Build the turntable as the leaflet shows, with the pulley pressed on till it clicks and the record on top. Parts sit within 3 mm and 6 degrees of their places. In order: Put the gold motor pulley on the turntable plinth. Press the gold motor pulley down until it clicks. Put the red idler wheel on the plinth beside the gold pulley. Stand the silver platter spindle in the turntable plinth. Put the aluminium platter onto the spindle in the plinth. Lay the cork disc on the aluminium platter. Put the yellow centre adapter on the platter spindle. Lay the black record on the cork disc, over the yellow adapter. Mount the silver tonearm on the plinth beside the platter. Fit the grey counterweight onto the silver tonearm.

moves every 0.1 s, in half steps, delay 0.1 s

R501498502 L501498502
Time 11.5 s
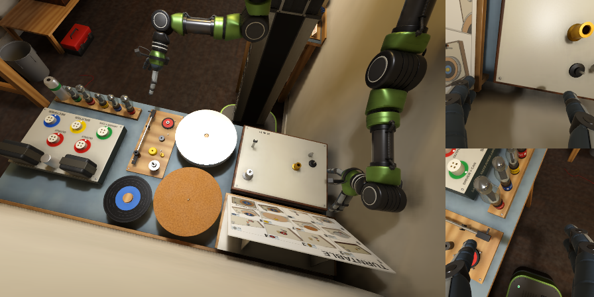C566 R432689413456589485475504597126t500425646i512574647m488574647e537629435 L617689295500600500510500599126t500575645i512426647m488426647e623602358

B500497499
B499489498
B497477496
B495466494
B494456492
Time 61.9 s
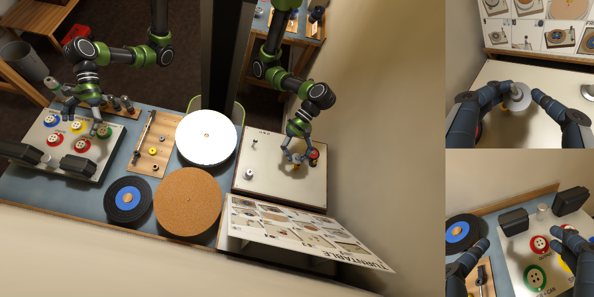C566 R388670343461564434414500550089t500446645i512553646m488553646e441679445 L587683323512565425401517499030t500524645i512484644m488470647e563681435

L541542503
L517530503
hold
hold
L501500502
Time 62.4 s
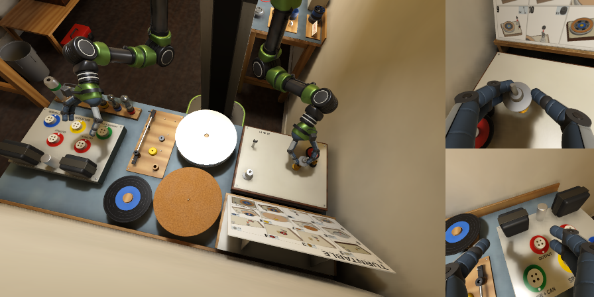C566 R388670343461564434414500550089t500446645i512553646m488553646e441679445 L593689324515565425402518495030t500524645i512484644m488470647e562681436

L501500502
hold
L499502503
L499504503
L499510503
L499512503
L499514503
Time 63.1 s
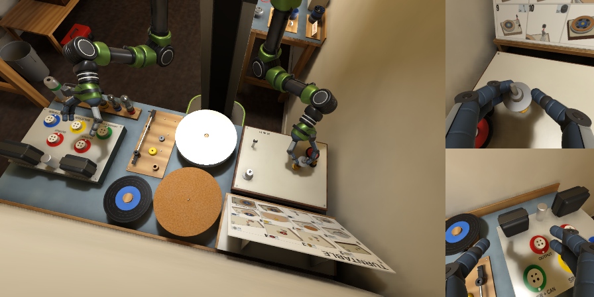C566 R388670343461564434414500550089t500446645i512553646m488553646e441679445 L593690324516565425402518495030t500524645i512484644m488470647e562681437

L499514503
L499514503
L499514503
L501514502
L501514502
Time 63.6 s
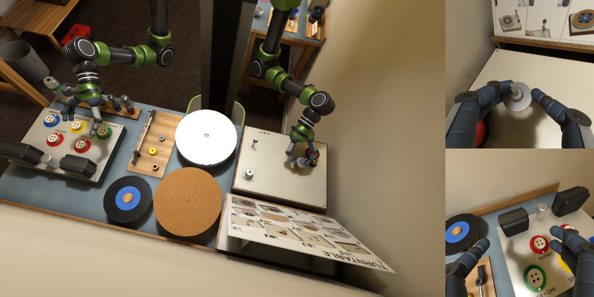C566 R388670343461564434414500550089t500446645i512553646m488553646e441679445 L593694324516565425402518495030t500524645i512484644m488470647e561681438

L501514502
L501512502
L499512503
L499512503
L499514503
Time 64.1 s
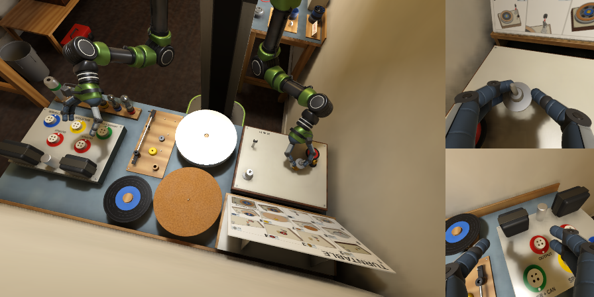C566 R388670343461564434414500550089t500446645i512553646m488553646e441679445 L593697324516565425402518495030t500524645i512484644m488470647e561681439

L501510502
L501506502i500501500m500518495
hold
hold
Lt500491498m500516496
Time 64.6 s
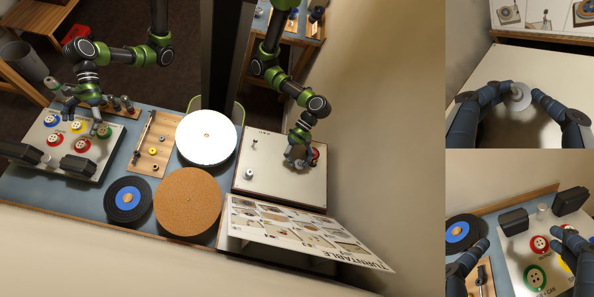C566 R388670343461564434414500550089t500446645i512553646m488553646e441679445 L593698324516565425402518495030t500524645i512484644m488470647e561681439

Lt500496499m500507499
Lt500501500i500499500m500499500
Lt500502500i500498500m500498500
Lt500503500i500496500m500497500
Lt500503500i500495500m500496500
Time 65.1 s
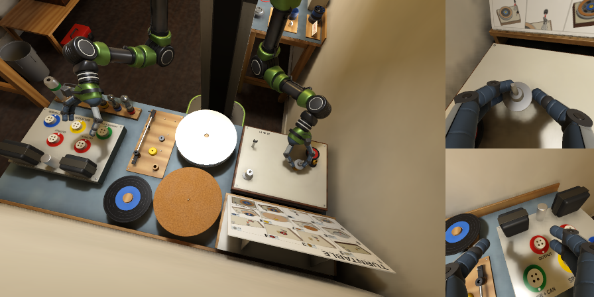C566 R388670343461564434414500550089t500446645i512553646m488553646e441679445 L593698324516565425402518495035t500527645i512482644m488468647e561681439

Lt500507500i500488502m500494500
L501500502i500488502m500496500
Li500489502m500500499
Lm500503499
Lt500502500i500496500m500502499
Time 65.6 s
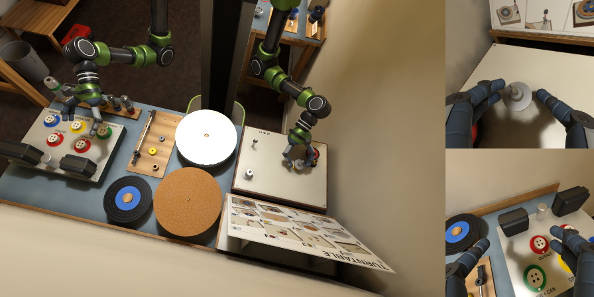C566 R388670343461564434414500550089t500446645i512553646m488553646e441679445 L593698324516565425402518495050t500534645i512469646m488465647e561681439

R513496505499498498500 L499484503t500502500i500497500
R531494510499494498500 L499466503t500502500m500499500
R558496515500488496500 L497442504501502502500t500510500i500490500m500491500
R583500521501484493500 L494424505t500518500i500482500m500482500
R605506526502480490500 L469420514503508507500t500517500i500482500m500483500
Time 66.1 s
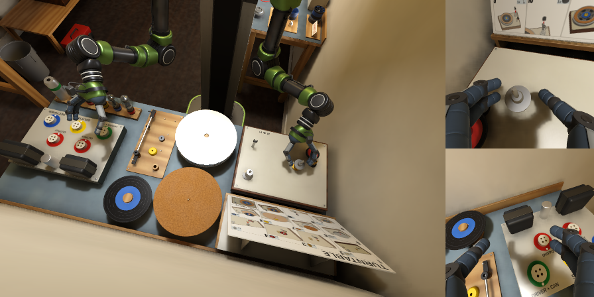C566 R395669344466565432411501546089t500446645i512553646m488553646e444680447 L592691324515565426402517496068t500543646i512459647m488458647e562681437

R623512531501476488500 L436426528504514514500
R632516531500474487500 L402442541506520517500i500495500
R635520534500472487500 L381456551508524521500
R635522534500472487500 L370470557508526521500
R635522534500472487500 L365480556508526523500
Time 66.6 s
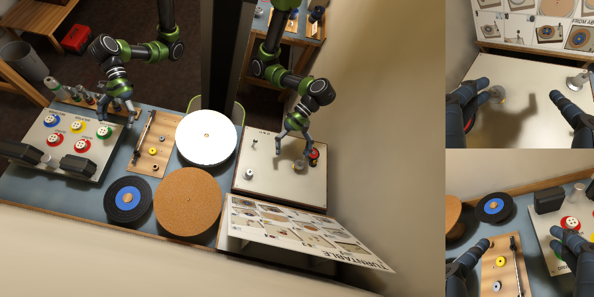C566 R421673350483568428405509530089t500446645i512553646m488553646e452681458 L574680331499569428401507508090t500554645i512447647m488447646e561681439

R634524532500474487500 L363486557507526523500
R633526530500474487500 L363492557507526523500
R633530530500472487500 L363498557507526523500
R632532531500472487500 L363504557508526523500
R632536531500472487500 L365514556508526523500
